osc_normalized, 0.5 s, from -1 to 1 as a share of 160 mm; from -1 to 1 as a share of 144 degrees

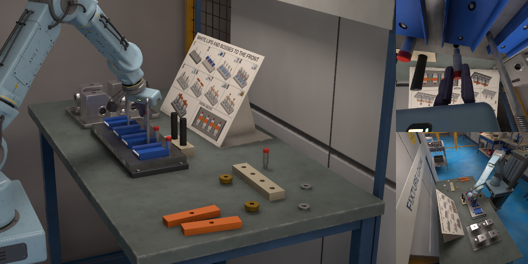R 578 332 97, 34 19 -92, -50 87 0, 15. Base. Camera -53 -1456 707, 39 86 -33, 91 -41 0

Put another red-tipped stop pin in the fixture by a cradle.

[0.000, -0.002, -0.130, 0.000, 0.000, 0.000, 1.00, 0.000, 0.000, 0.000]
